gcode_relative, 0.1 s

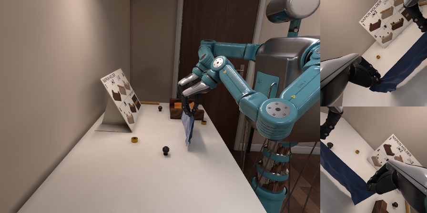R 477 -91 164, 0 0 -100, 100 7 0, 0, tips 15 37 125, 22 48 125, 4 47 125. L 476 115 164, 0 0 -100, -100 7 0, 0, tips 15 -37 126, 24 -48 125, 5 -47 126. Base. Camera 606 911 436, -1 -95 -30, -100 -1 4

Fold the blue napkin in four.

G4 P0
